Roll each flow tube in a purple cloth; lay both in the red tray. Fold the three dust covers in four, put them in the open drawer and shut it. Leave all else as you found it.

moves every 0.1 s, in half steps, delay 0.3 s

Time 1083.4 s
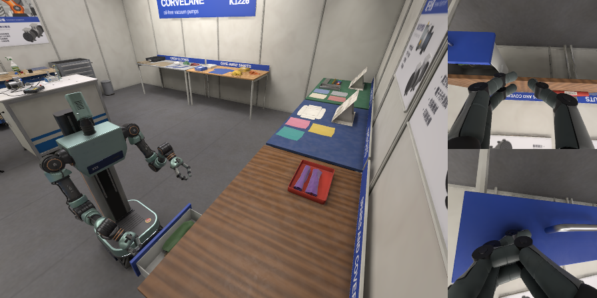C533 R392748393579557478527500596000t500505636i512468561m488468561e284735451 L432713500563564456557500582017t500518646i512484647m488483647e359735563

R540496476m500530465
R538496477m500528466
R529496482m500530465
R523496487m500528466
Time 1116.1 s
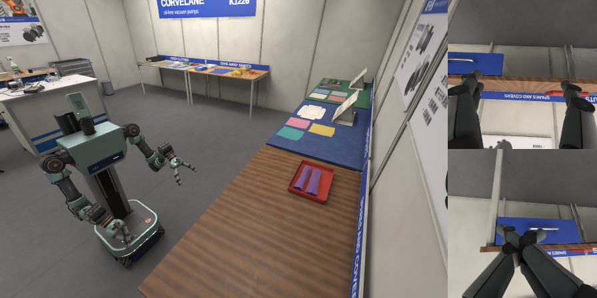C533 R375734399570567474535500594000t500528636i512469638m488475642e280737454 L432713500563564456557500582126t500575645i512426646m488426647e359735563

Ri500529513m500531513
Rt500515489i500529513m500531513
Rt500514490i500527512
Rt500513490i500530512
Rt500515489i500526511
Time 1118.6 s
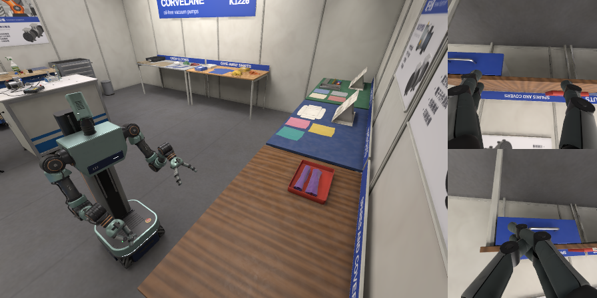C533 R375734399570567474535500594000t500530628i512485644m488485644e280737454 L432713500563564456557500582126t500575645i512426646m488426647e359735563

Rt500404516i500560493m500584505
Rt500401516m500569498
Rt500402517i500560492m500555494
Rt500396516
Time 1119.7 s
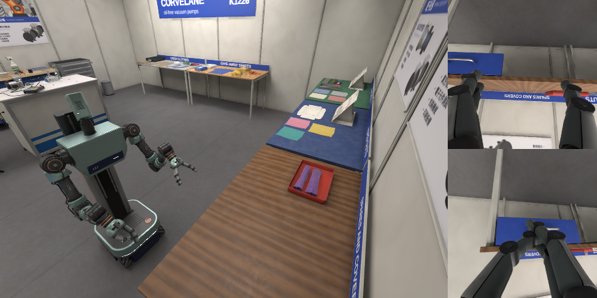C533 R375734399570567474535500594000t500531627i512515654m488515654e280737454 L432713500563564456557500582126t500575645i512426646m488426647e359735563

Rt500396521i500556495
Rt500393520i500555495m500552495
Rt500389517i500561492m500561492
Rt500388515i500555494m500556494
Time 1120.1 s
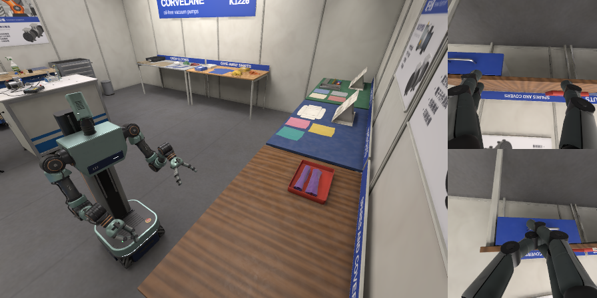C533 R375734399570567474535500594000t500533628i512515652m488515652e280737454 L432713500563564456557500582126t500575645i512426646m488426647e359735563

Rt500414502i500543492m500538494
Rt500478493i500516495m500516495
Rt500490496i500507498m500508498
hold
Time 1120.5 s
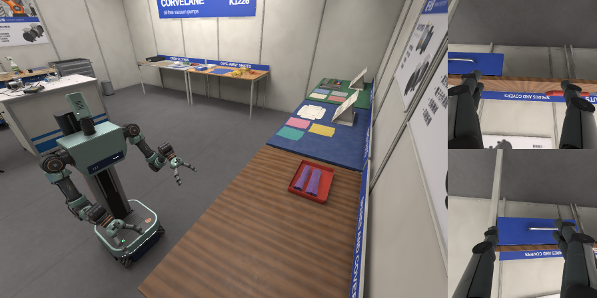C533 R375734399570567474535500594112t500437651i512566648m488565648e280737454 L432713500563564456557500582126t500575645i512426646m488426647e359735563

Rt500496498m500501500
Rt500500499i500499500
Rt500501500
Rt500502500
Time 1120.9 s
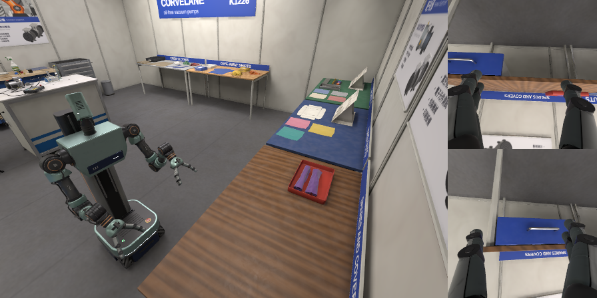C533 R375734399570567474535500594126t500422645i512576646m488575646e280737454 L432713500563564456557500582126t500575645i512426646m488426647e359735563

hold
Ri500500501m500499500
hold
Ri500499501m500499501
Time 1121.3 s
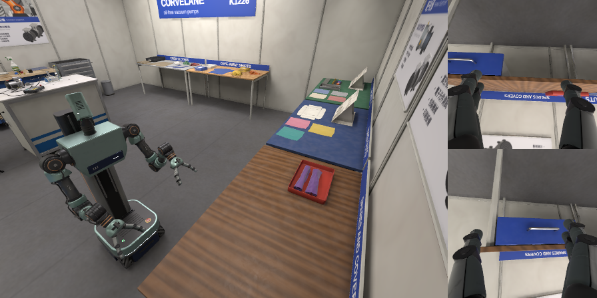C533 R375734399570567474535500594126t500424645i512575646m488575646e280737454 L432713500563564456557500582126t500575645i512426646m488426647e359735563

hold
hold
hold
hold
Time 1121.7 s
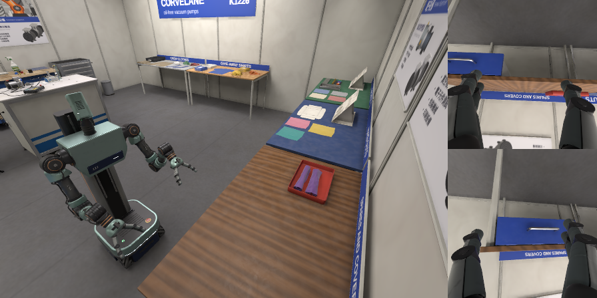C533 R375734399570567474535500594126t500424645i512575646m488575646e279737454 L432713500563564456557500582126t500575645i512426646m488426647e359735563

hold
hold
hold
hold
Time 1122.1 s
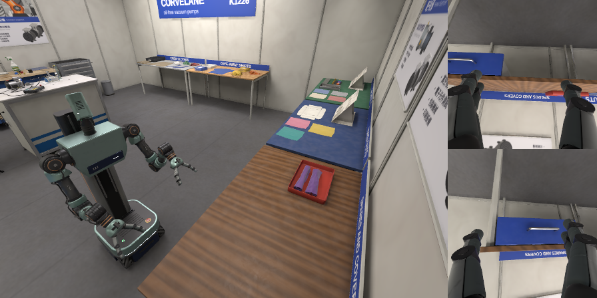C533 R375734399570567474535500594126t500424645i512574647m488574647e279737454 L432713500563564456557500582126t500575645i512426646m488426647e359735563

done
